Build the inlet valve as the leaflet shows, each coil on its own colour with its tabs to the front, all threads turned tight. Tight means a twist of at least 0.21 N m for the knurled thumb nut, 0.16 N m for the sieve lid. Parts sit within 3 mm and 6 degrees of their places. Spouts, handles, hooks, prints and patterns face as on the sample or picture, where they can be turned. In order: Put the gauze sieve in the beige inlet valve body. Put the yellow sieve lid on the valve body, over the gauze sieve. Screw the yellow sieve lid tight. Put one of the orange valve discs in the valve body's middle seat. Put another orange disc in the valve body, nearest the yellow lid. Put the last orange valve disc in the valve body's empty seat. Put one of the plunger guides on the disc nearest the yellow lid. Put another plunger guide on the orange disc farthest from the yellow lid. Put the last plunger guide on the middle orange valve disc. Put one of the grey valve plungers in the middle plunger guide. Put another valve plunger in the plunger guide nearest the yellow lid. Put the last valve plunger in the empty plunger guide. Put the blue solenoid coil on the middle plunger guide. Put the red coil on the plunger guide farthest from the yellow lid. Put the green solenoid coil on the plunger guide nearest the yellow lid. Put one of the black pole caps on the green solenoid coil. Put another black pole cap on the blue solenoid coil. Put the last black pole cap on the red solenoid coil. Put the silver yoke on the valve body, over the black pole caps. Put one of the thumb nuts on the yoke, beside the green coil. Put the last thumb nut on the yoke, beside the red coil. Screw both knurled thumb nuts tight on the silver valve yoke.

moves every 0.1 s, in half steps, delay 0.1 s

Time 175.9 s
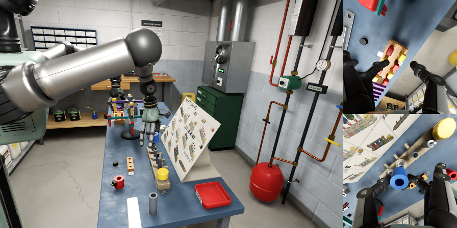C521 R482606453511599502463506407031t500474645i523584643m500522646r477577645e480507382 L407615569500600499426499433047t500533645i523398629m500468647r477398629e340520549

hold
Rm500489497
Rt500507498
hold
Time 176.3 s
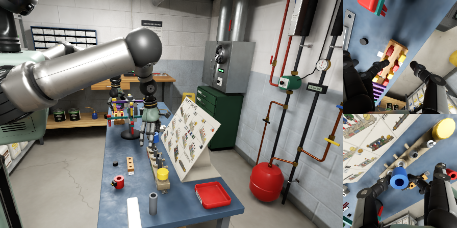C521 R482606453511599502463506407031t500474645i523584643m500522646r477577645e480507382 L407614569500600500426500433047t500533645i523398629m500468647r477398629e339520549

R501498497m500489497 L501498494
R501498497502502499500
hold
R499498498500500500500m500490497
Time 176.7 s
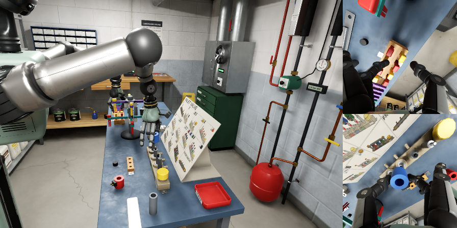C521 R482606453512599502462507408031t500474645i523584643m500523646r477577645e480507382 L407615569500600500426500433047t500533645i523398629m500468647r477398629e339520549

hold
Rt500506499
R500502496500498500500
R500508493500492500500
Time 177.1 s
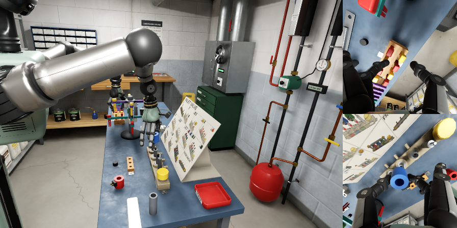C521 R482606453511599502462507408031t500474645i523584643m500523646r477577645e480507382 L407615569500600500426500433047t500533645i523398629m500468647r477398629e339520549

R499516491500490500500
R499524494
R498530497i500505497m500491498r500501500
R497528499t500505499m500492498r500502499
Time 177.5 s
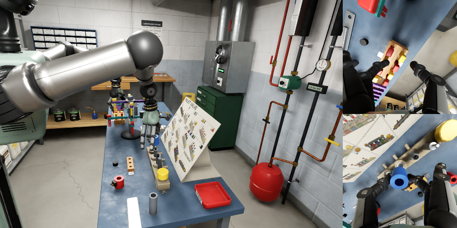C521 R482610452511599503467506406031t500474645i523584643m500523646r477577645e480509382 L407615569500600500426500433047t500533645i523398629m500468647r477398629e339520549

R498524497i500506496r500503499
R500516496m500493498r500504498
R500512496t500504499i500504497r500505498
R499508498i500504497m500494498r500505498
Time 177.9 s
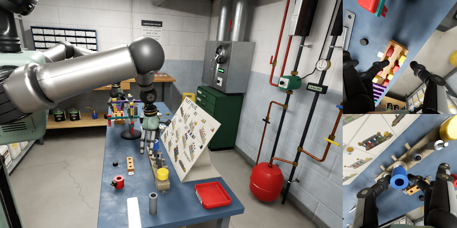C521 R482616452511599503467506406032t500473645i523589640m500523647r477580644e481512383 L407615569500600500426500433047t500533645i523398629m500468647r477398629e339520549

R499506498i500505496r500505498
R502502499r500503498
R504502500497500507500m500493498r500502499
R506504499492500521500t500505499m500492498r500500499
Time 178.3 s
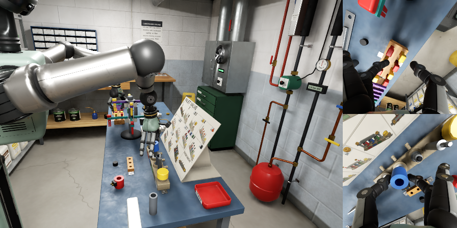C521 R482618452511599503467506406032t500473645i523589640m500523647r477586641e482513384 L407615569500600500426500433047t500533645i523398629m500468647r477398629e339520549

R504504500492500524500i500504497r500499501
Ri500503498r500497501 L501498497
R499498498499500503500
Rr500498501 L498496497
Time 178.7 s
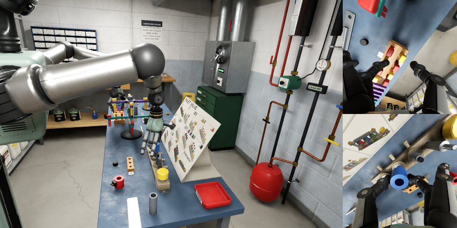C521 R483619453498600498467497406032t500473645i523589640m500523646r477586641e482516386 L407615569500600500426500433047t500533645i523398629m500468647r477398629e339520549

R500496496
R500502496m500493498r500501500
R498508497500496500500i500503498
R499516498500494500500
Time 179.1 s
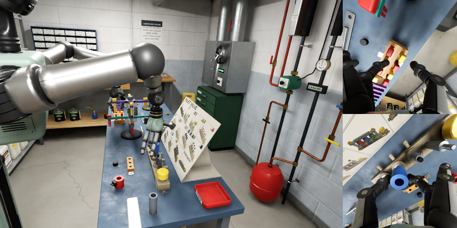C521 R483619453498600498467497406032t500473645i523590639m500523646r477584642e482516386 L407614569500600500426500433047t500533645i523398629m500468647r477398629e339520549

R499520498t500504499
R498522497
R498520497
R501516497
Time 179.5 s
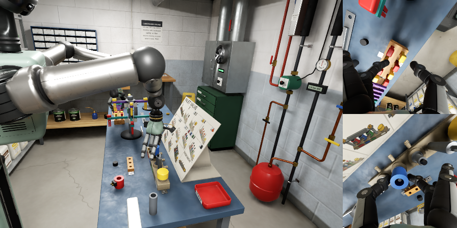C521 R483624453498600498469497405032t500473645i523593637m500523646r477585642e482519387 L407615569500600500426500433047t500533645i523398629m500468647r477398629e339520549

R501512497
R499506498
hold
R498498497
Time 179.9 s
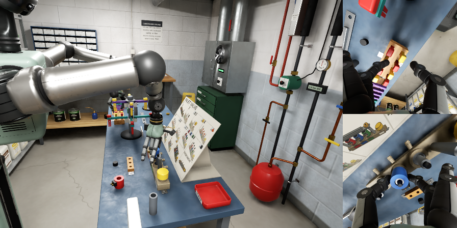C521 R483626453498600498469497405032t500473645i523593637m500523646r477585642e482520387 L407615569500600500426500433047t500533645i523398629m500468647r477398629e339520549

hold
hold
hold
R499498498500492500500
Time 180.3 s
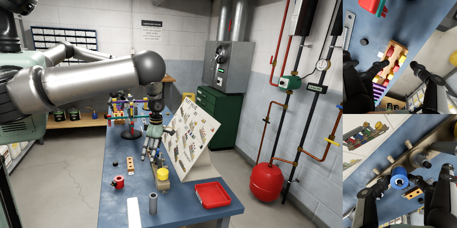C521 R483626453498600498469497405032t500473645i523593637m500523646r477585642e482520387 L407615569500600500426500433047t500533645i523398629m500468647r477398629e339520549

R499498498500486500500
R500498496500490500500
R500498496
hold
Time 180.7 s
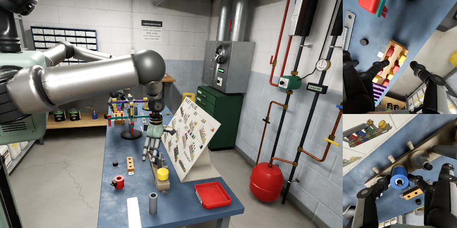C521 R483626453498600498476497403032t500473645i523593637m500523646r477585642e482520388 L407615569500600500426500433047t500533645i523398629m500468647r477398629e339520549

hold
R499500498t500502499m500496499 L485498517500514500500
Rt500501500m500499500 L470498538500530500500
Rt500499500m500501500 L458496553500548500500
L455496559500564500500e484514501
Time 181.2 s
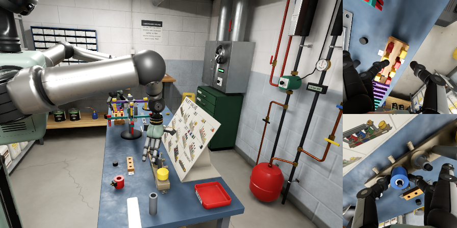C521 R483627453498600498476497403033t500473645i523593637m500524647r477585642e482520388 L403615575500600500416500446047t500533645i523398629m500468647r477398629e336521549

R498496497t500498500m500501500 L457498555500572500500e488510500
R498488497t500498500m500501500 L462498548500574500500
R500470496t500495500m500505500r500501499 L467496542502576499500
R500454496t500492500i500505496m500509500r500509494 L470496538502576499500e501508502
